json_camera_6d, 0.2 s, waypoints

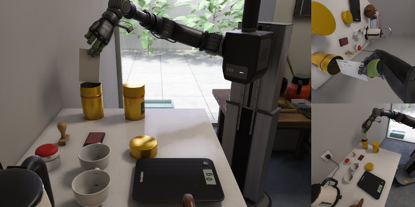R -232 -188 945, -66 70 26, 14 46 -87, 0, tips 16 42 113, 25 56 111, 8 52 114, -13 48 55, -26 45 51. Camera 453, 0 -92 -39
{"arm": {"position": [-0.232, -0.188, 0.945], "rotation": [0.738, 0.539, 0.407, 0.144, 0.464, -0.874], "gripper": 0.000, "thumb": [0.016, 0.042, 0.113], "index": [0.025, 0.056, 0.111], "middle": [0.008, 0.052, 0.114], "ring": [-0.013, 0.048, 0.055], "little": [-0.026, 0.045, 0.051]}}

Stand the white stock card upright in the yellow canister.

{"arm": {"position": [-0.229, -0.180, 0.949], "rotation": [0.740, 0.539, 0.402, 0.141, 0.461, -0.876], "gripper": 0.000, "thumb": [0.018, 0.057, 0.108], "index": [0.024, 0.052, 0.110], "middle": [0.005, 0.044, 0.109], "ring": [-0.012, 0.047, 0.055], "little": [-0.025, 0.045, 0.051]}}
